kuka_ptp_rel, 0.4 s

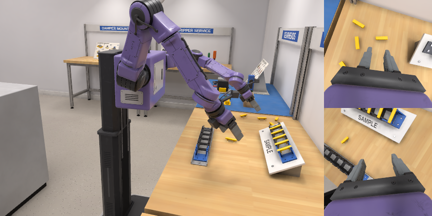R joints 163 24 -16 125 63 -27 70, 488 -292 161, 49 41 -76, 64 -77 0, 75. L joints 98 56 68 97 42 54 46, 657 288 100, 65 1 -76, 3 -100 1, 36. Torso joints 741. Base. Camera 425 -1237 537, -21 93 -30, 97 22 2

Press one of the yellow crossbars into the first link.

R: PTP_REL {A1 0.12, A2 0.01, A3 -0.05, A4 0.10, A5 0.00, A6 0.02, A7 -0.05}
L: PTP_REL {A1 -4.98, A2 -4.19, A3 -0.05, A4 -13.71, A5 -0.20, A6 -2.19, A7 5.75}
L: GRIP(35.3)
